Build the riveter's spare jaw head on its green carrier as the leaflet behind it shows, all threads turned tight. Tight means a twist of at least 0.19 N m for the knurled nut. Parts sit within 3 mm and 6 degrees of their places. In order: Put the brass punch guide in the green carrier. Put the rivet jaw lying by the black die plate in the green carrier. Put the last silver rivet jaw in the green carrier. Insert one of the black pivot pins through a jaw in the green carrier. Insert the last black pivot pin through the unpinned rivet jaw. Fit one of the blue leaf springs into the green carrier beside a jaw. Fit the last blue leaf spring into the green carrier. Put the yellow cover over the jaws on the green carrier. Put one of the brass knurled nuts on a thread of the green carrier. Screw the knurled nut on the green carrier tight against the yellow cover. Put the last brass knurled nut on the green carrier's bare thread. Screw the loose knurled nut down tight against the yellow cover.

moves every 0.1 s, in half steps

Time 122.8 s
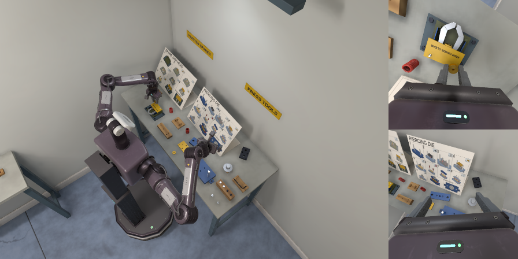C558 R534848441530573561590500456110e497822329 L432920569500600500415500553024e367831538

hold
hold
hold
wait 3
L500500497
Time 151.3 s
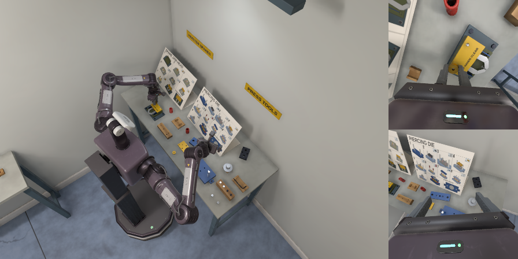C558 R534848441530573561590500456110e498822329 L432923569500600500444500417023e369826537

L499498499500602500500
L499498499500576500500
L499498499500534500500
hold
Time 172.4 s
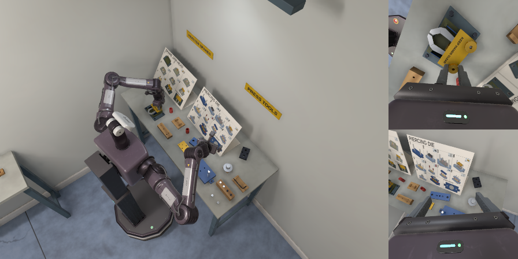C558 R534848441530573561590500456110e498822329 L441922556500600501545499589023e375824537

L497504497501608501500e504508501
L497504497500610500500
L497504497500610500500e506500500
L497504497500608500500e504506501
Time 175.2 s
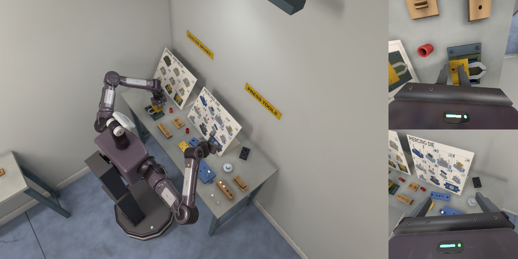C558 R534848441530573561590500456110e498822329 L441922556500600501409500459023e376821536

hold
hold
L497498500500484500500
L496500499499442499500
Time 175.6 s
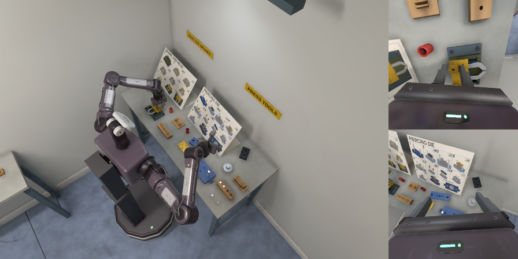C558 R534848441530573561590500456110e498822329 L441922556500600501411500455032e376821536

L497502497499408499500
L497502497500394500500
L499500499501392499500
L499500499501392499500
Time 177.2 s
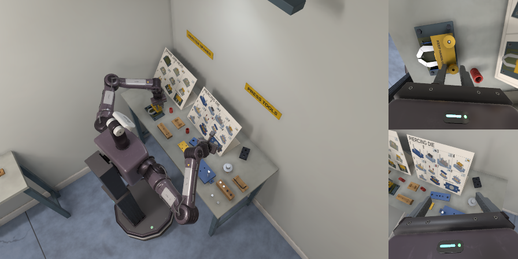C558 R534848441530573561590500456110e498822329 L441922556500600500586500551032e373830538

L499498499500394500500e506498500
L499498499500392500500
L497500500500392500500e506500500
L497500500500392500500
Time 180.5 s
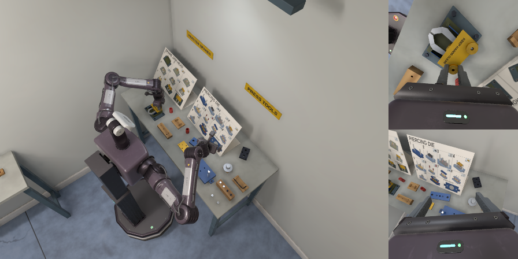C558 R534848441530573561590500456110e498822330 L441923556500600501541499591022e375824537

L498498496500610500500e506502500
L498498496500610500500
L498498496500610500500e504504501
L498498496501610501500
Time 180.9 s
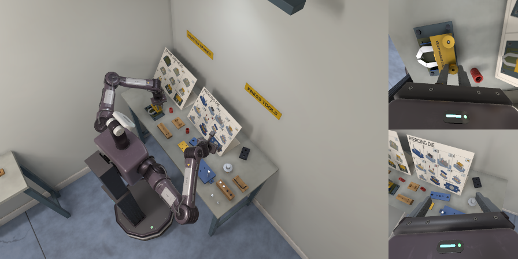C558 R534848441530573561590500456110e498822329 L441923556500600501595499531022e375824537

L498498496500610500500e506500500
L498498496500610500500e504506501
L498498496501608501500
L498498496500610503500e507504501
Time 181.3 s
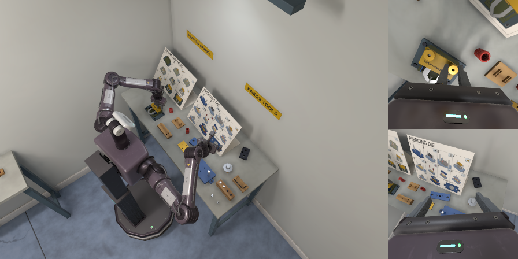C558 R533848441530573561590500456110e498822329 L442923556501600501587500451022e375824537

L498498496500610503500
L498498496501610501500e506502500
L498500496501610501500
L498500496501610501500e504506501
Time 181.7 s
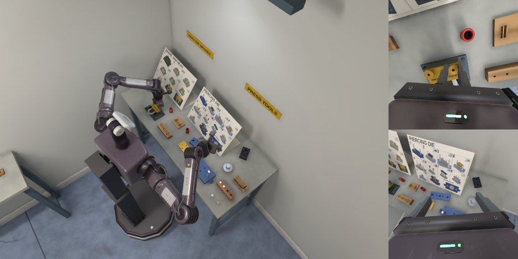C558 R533848441530573561590500456110e498822330 L442923556501600501532501405022e375824537

L497500497501610501500
L497498497500610503500e504504501
L497498497501610501500
L497498497500608500500e506500500
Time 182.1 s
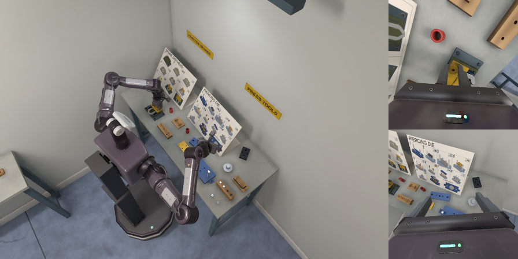C558 R534848441530573561590500456110e498822329 L442923556501600501443501418022e375824537

L497500497501610501500e506502500
L497500497501606501500
L497498497499572501500
L497498497500530500500
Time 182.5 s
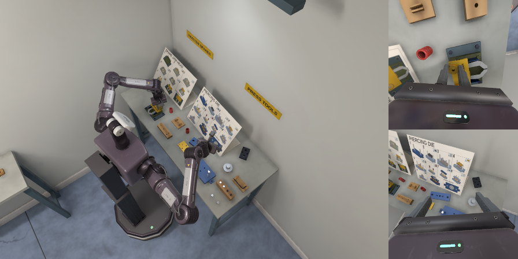C558 R534848441530573561590500456110e498822330 L442923556501600501405501468022e375823537

hold
hold
L497498497500498500510
hold
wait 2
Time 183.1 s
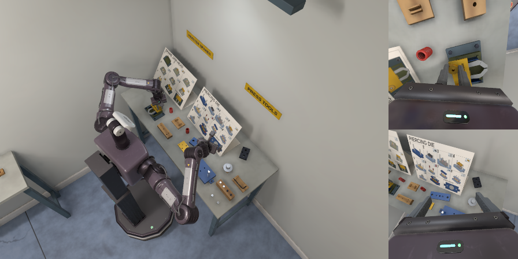C558 R534848441530573561590500456110e498822330 L442923556501600501405501468022e375823537

hold
hold
L499500499500496500500
L499500501500466500500
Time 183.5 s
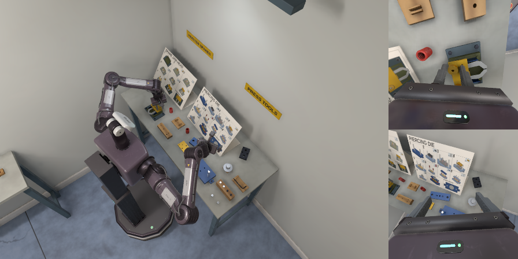C558 R534848441530573561590500456110e498822330 L441923555501600501405501467032e375823537

L497500500500424500500
L499498499500402500500
L497498500500398500500
L499498499501398499500
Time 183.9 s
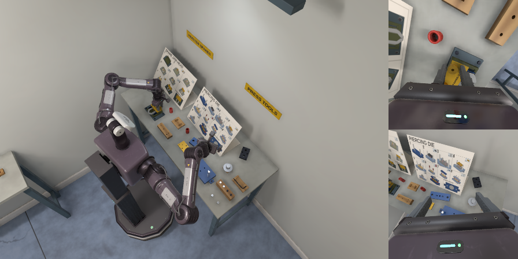C558 R534848441530573561590500456110e498822330 L441923556500600501454501411032e374827538

L499500499501398499500
L499500499499398499500
L497498500499398499500e503514503
L497498500500398500500e503500500
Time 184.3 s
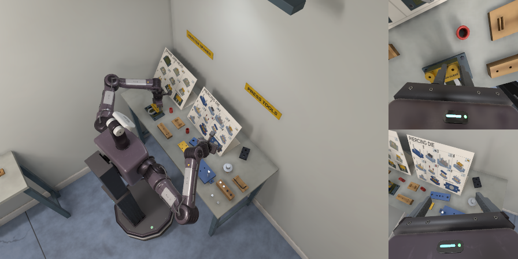C558 R534848441530573561590500456110e498822330 L441923556500600500529500404032e373831538

L499498499501398499500e507492498
L500498497501398499500
L499498499501398499500e503498500
L497500500499398499500
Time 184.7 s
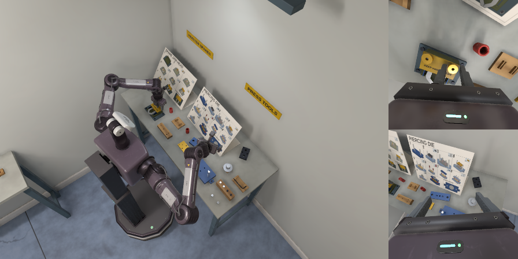C558 R534848441530573561590500456110e498822330 L441923556500600501588501452032e373830538

L499498499499398499500e504508501
L499500499500398500500e507494498
L497500500500398500500
L499498499500398500500e506500500
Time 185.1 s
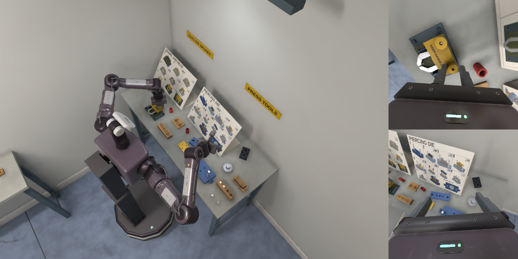C558 R534848441530573561590500456110e498823330 L442923556500600501598500517032e373830538

L497498497500398500500e506496500
L499498499501398499500
L497498500501396499500e503500500
L497500500499396499500e507494498
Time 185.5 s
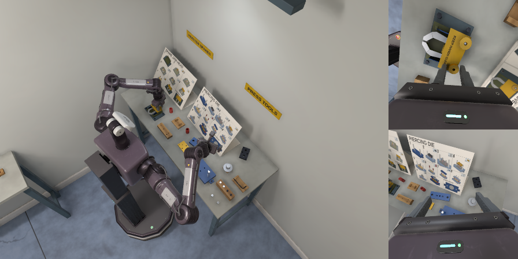C558 R534848441530573561590500456110e498822330 L441923556500600501558499582032e373830538

L499498499499398499500
L499498499500398500500e504506501
L497500500500398500500e506500500
L499500499500398500500
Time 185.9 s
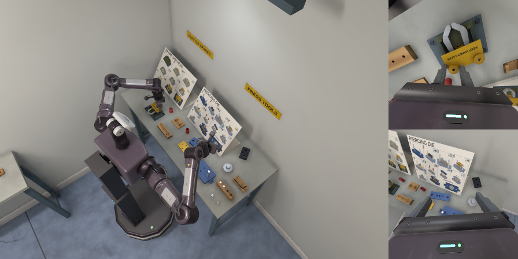C558 R534848441530573561590500456110e498822330 L441923556500600501475499597032e373830538

L497498497501398499500e503498500
L496498499501398499500
L499498499499400499500e501508501
L499500499499432499500
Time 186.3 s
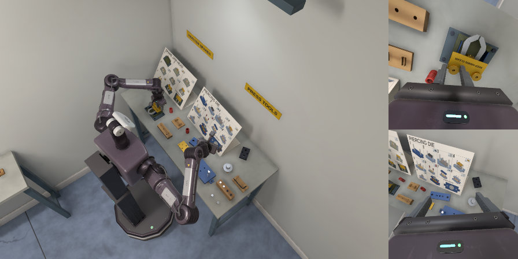C558 R534848441530573561590500456110e498822330 L442922555500600500416500555032e373831538

L497498500500474500500
hold
hold
L499498499500500500468
hold
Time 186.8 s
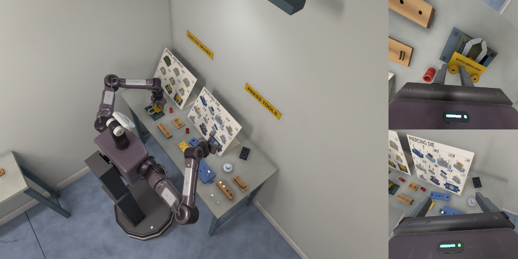C558 R534848441530573561590500456110e498822330 L441922555500600500413499550032e373831538

hold
L499500499
hold
hold
L499500499501504499500
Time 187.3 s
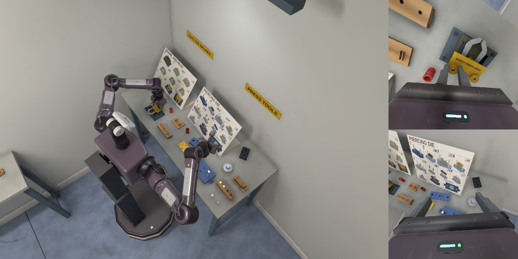C558 R533848441530573561590500456110e498822330 L441922556500600500413499550022e373831538

L499500499500538500500
L499500499500580500500e508484497
L499500499500604500500
L500500497500610500500
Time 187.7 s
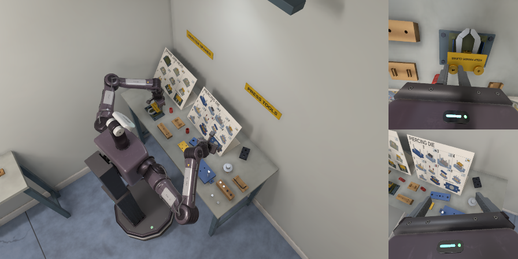C558 R533848441530573561590500456110e498823330 L441922556500600501449499586022e374829538

L500500497500610500500
L500500497500610500500e513480495
L500500497500610500500
L500500497501610501500
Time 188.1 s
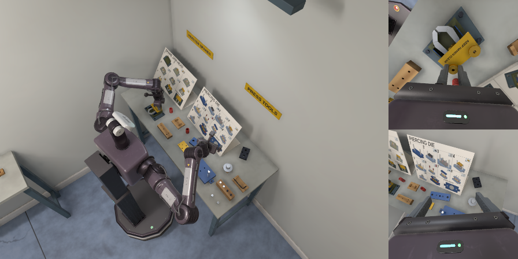C558 R533848441530573561590500456110e498823330 L441922556500600500529499596022e374825537

L501500496501610501500e510494498
L500500494501610501500
L500500494500610500500e504504501
L500500494499610501500
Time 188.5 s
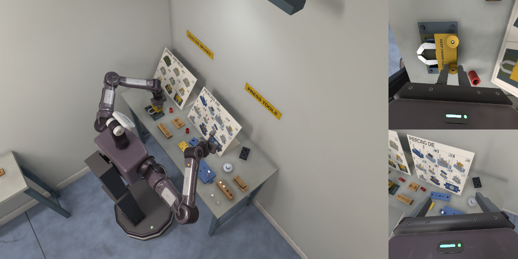C558 R533848441530573561590500456110e498822330 L441922556500600501590499543022e375824537

L500500494499610501500e504506501
L498500493500610500500
L498500493500610503500e504506501
L497500494500610503500
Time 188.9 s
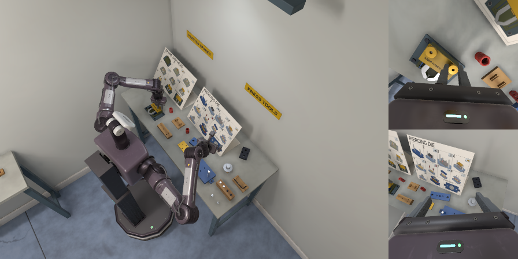C558 R534848441530573561590500456110e498823330 L442922556500600501593500462022e375824537

L497500494499610501500e506500500
L497500494499610501500e506502500
L497500494500610503500e507506501
L497500494500610503500
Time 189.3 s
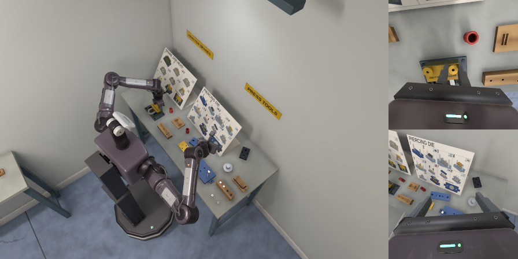C558 R534848441530573561590500456110e498823330 L442923556501600501534501406022e375824537

L496500496500610503500e510494498
L496500496501610501500e504506501
L496500496501610501500
L497500497501610501500e504506501
